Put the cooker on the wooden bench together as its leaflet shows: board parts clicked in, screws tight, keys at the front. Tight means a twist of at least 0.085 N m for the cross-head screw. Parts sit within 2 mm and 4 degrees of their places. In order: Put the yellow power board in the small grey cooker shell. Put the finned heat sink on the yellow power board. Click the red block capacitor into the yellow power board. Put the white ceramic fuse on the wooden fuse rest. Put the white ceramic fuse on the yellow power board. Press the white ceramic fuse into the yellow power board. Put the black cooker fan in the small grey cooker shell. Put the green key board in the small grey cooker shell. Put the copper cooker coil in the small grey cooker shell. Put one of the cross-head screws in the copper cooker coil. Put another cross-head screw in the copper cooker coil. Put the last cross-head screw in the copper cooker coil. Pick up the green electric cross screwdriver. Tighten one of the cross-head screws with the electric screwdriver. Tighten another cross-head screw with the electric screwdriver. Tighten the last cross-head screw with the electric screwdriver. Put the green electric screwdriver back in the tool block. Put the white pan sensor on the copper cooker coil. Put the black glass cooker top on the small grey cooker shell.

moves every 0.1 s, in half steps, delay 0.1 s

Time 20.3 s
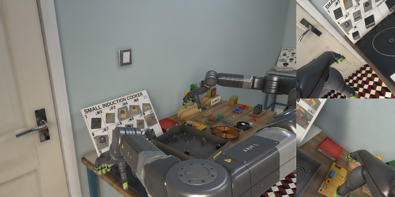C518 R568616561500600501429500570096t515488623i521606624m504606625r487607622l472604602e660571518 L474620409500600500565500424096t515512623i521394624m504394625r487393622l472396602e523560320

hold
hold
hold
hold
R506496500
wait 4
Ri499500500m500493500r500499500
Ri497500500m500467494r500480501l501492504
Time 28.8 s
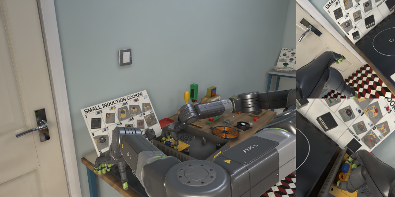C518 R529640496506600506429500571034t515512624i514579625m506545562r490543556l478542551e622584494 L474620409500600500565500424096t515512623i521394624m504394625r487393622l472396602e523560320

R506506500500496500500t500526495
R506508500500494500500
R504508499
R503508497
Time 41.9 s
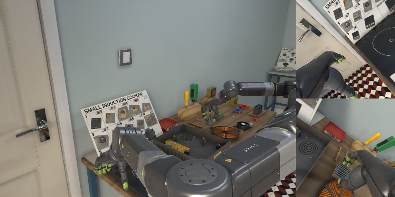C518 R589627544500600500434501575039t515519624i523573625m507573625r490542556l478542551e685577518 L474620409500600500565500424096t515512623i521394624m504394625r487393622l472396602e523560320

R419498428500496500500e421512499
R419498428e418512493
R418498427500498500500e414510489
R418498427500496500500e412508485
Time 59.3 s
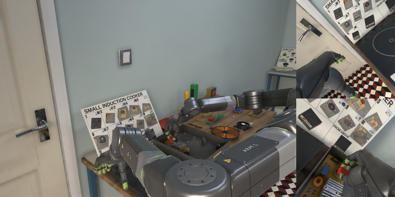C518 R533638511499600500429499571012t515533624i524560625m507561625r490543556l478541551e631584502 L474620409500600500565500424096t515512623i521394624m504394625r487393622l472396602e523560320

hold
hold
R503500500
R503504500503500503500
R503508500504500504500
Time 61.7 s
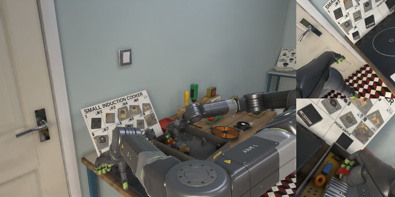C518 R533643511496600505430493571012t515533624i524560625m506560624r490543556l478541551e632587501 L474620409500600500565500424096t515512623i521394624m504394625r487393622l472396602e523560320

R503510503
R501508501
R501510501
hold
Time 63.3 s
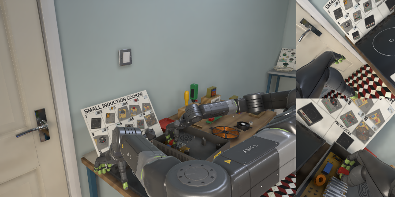C518 R533644511496600505430494571012t515533624i524560625m506561625r490543556l478541551e631588501 L474620409500600500565500424096t515512623i521394624m504394625r487393622l472396602e523560320

Ri501501500m500501500
Rt500498500i500502500m500502500
Rt500498500i499502500m499502500
Rt500497500i500504500m500504500
Rt500497500i500503500m500502500
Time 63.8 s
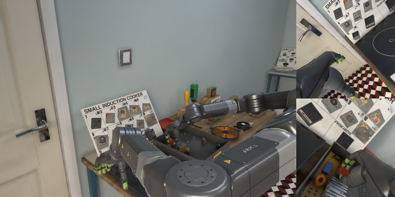C518 R533644511496600505430493571018t515530624i524563625m506563625r490543556l478541551e631588501 L474620409500600500565500424096t515512623i521394624m504394625r487393622l472396602e523560320

Rt500497500
Rt500497500
Rt500497500
R503490500
R503482500
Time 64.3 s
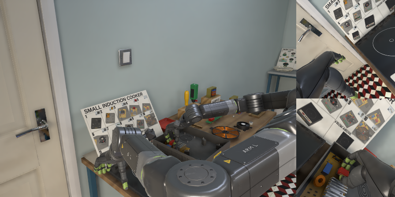C518 R533644511496600505430494571022t515528624i524566625m507565625r490543556l478541551e631588501 L474620409500600500565500424096t515512623i521394624m504394625r487393622l472396602e523560320

R503464500t500497500
R503448500t500499500r500500503l500499503
R501442501t500501500m500501500r500499504
R503450500r500498507l501498506
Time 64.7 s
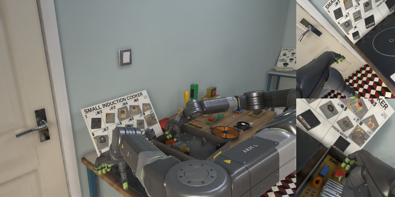C518 R533636511496600505430493571025t515526624i524566625m507565625r490542557l478541552e632585502 L474620409500600500565500424096t515512623i521394624m504394625r487393622l472396602e523560320

R503470500i499501500l500499503
Rr500500504
R503496500r500500502l500500502
Rr500500502
hold
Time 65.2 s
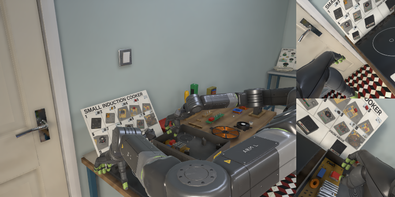C518 R533631511496600505430493571024t515527624i523567625m507566625r490541564l478539557e632583504 L474620409500600500565500424096t515512623i521394624m504394625r487393622l472396602e523560320

Rr500500502l501500502
R504492501
R511476503
R526464511
R558472526e550484534
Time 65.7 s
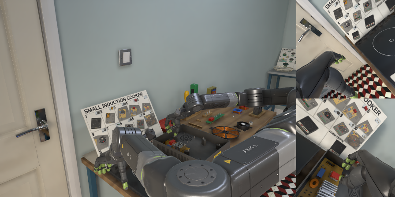C518 R534630511496600505430493571024t515527624i523567625m507566625r490541566l479539559e632582504 L474620409500600500565500424096t515512623i521394624m504394625r487393622l472396602e523560320

R586488538499500499500
R600498543
R600500543
R600498543499498499500
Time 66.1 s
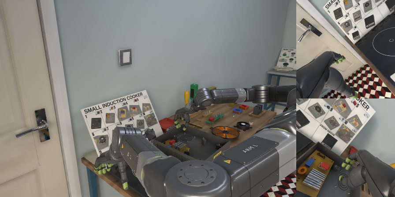C518 R548626518496600505430494571024t515527624i523567625m507566625r490541566l479539559e647580512 L474620409500600500565500424096t515512623i521394624m504394625r487393622l472396602e523560320

R601498542497498497500e597490524
R601498542e597486518
R600498543e598486511
R600500543497500500500e596486504
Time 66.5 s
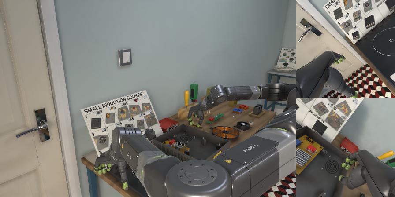C518 R569626528497600504429495571024t515527624i523567625m507566625r490541566l479539559e667579517 L474620409500600500565500424096t515512623i521394624m504394625r487393622l472396602e523560320

R600498543
R600498543499500499500
R601500545
R600500543497500497500
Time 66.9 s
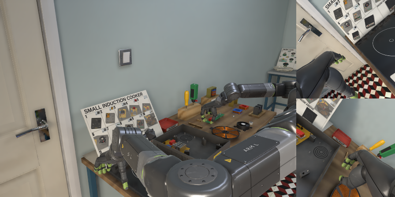C518 R589626537497600503429496571024t515527624i523567625m507566625r490541566l479539559e687576518 L474620409500600500565500424096t515512623i521394624m504394625r487393622l472396602e523560320

R600498543
R600498543499498499500
R598500545
R598500545499500499500
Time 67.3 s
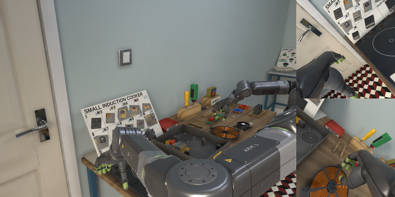C518 R609626546498600502429498570024t515527624i523567625m507566625r490541566l479539559e705573514 L474620409500600500565500424096t515512623i521394624m504394625r487393622l472396602e523560320

R600498543
R600498543499500499500
R597500543
R596500542499500499500
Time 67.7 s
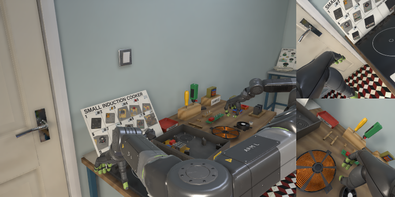C518 R629626555499600501429499570024t515527624i523567625m507566625r490541566l479539559e719568508 L474620409500600500565500424096t515512623i521394624m504394625r487393622l472396602e523560320

R590498539
R576498534499500499500 L500498500
R554500524
R527500512
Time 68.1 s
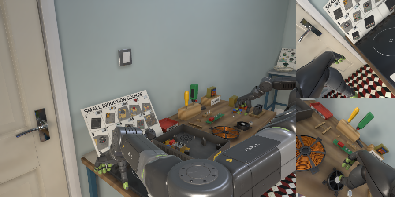C518 R647626564500600500429500570024t515527624i523567625m507566625r490541566l479539559e727564502 L474620409500600500565500424096t515512623i521394624m504394625r487393622l472396602e523560320

hold
R500498500
hold
B501498500
B505491502
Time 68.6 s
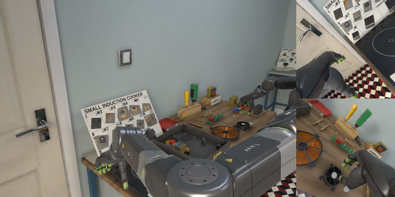C518 R651627565500600500429500570024t515527624i523567625m507566625r490541566l479539559e728563501 L474620409500600500565500424096t515512623i521394624m504394625r487393622l472396602e523560320

B513479506
B521466509
B527456511
B531449513
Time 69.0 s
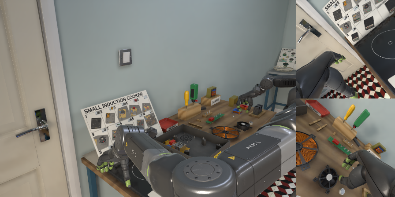C518 R651626576500600501428500569024t515527624i523567625m507566625r490541566l479539559e730563517 L477620416500600501566501425096t515512623i521394624m504394625r487393622l472396602e529560332

B532448514
B530451513
B527457511
B520468508
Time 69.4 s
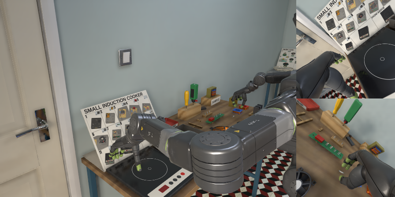C518 R652627598500600500425500566024t515527624i523567625m507566625r490541566l479539559e733563538 L484620433500600500569500427096t515512623i521394624m504394625r487393622l472396602e537560346

B512481505
hold
hold
hold
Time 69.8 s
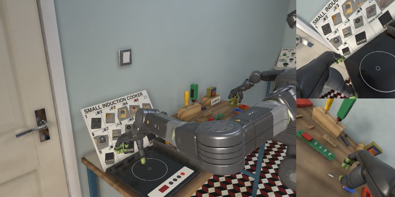C518 R652627609500600500424500565024t515527624i523567625m507566625r490541566l479539559e734563550 L487620442500600500570500429096t515512623i521394624m504394625r487393622l472396602e541560355

hold
hold
hold
hold
